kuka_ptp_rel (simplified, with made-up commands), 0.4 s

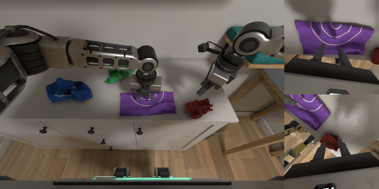R joints 101 62 -112 118 90 -69 -3, 400 -235 929, 8 12 -99, 84 -54 0, 41. L joints 81 12 -100 93 80 -77 76, 400 -15 859, 2 -1 -100, -12 -99 1, 44. Torso joints 422. Base. Head 0 54. Camera 113 0 1285, 58 0 -81, 0 -100 0

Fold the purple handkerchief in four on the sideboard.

R: PTP_REL {A1 -0.28, A2 1.76, A3 0.40, A4 -0.39, A5 0.56, A6 1.37, A7 -3.89}
L: PTP_REL {A1 -1.26, A2 -2.75, A3 0.57, A4 -4.23, A5 0.53, A6 -1.31, A7 7.22}
